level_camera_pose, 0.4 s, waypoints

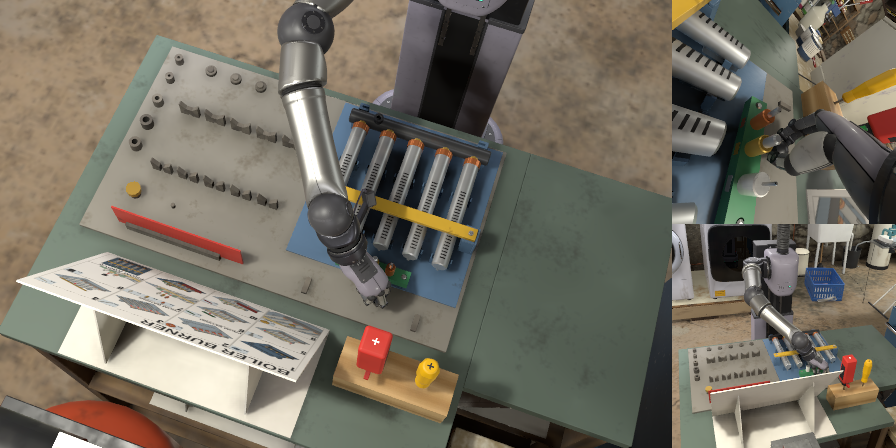R 95 1315 433, 0 100 0, 65 0 -76, 10, tips 13 29 104, 20 49 105, 5 53 105, -9 34 52. Base. Camera 1344, 2 92 39, 100 -3 0
R524829358500600500565500424010t500500500i500500500m500500500r500500500 B500500500

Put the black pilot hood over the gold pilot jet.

R524813359500600500563500422000t501510497i499496499m500495498r500501497
